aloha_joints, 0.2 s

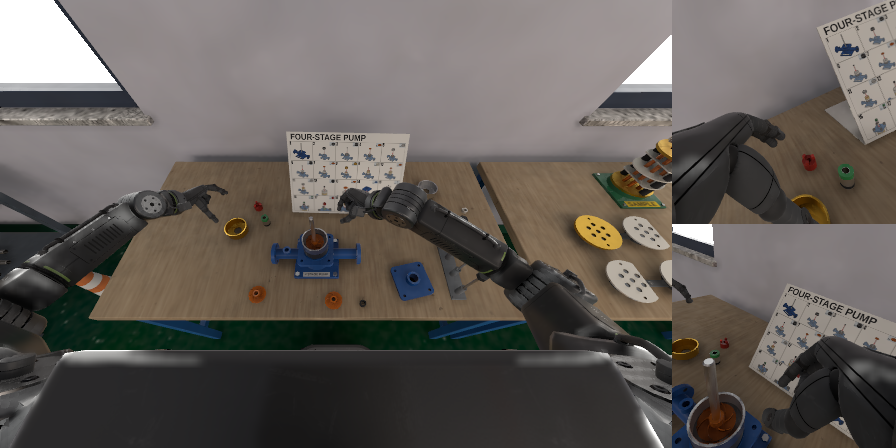R joints 34 37 -54 118 35 -59 61, 469 -14 1049, -6 49 -87, 98 21 5, 15, tips 13 20 104, 13 59 105, 5 36 61, -8 34 53, -18 33 48. L joints 25 64 -41 85 88 -29 4, 547 363 981, 9 -40 -91, -99 1 -11, 81, tips 13 11 103, 20 -89 104, 6 -90 105, -9 -34 56, -18 -33 50. Torso joints 882. Base. Head 0 57. Camera 124 2 1538, 54 0 -84, 0 -100 0
[0.431, 1.113, -0.710, 1.475, 1.538, -0.514, 0.070, 1.00, 0.013, 0.011, 0.103, 0.020, -0.089, 0.104, 0.006, -0.090, 0.105, -0.009, -0.034, 0.056, -0.018, -0.033, 0.050, 0.595, 0.638, -0.938, 2.064, 0.602, -1.027, 1.068, 0.19, 0.013, 0.020, 0.104, 0.013, 0.059, 0.105, 0.005, 0.036, 0.061, -0.008, 0.034, 0.053, -0.018, 0.033, 0.048, 0.882, 0.000, 0.000, 0.000, 0.000, 0.999]

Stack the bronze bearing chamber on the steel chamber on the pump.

[0.479, 0.970, -0.725, 1.210, 1.594, -0.572, -0.142, 1.00, 0.013, 0.011, 0.103, 0.020, -0.088, 0.104, 0.006, -0.090, 0.105, -0.009, -0.033, 0.056, -0.017, -0.033, 0.049, 0.587, 0.827, -0.851, 2.153, 0.675, -0.956, 1.070, 0.20, 0.013, 0.020, 0.104, 0.013, 0.059, 0.105, 0.005, 0.037, 0.063, -0.009, 0.034, 0.054, -0.018, 0.033, 0.050, 0.882, 0.000, 0.000, 0.000, -0.001, 0.999]
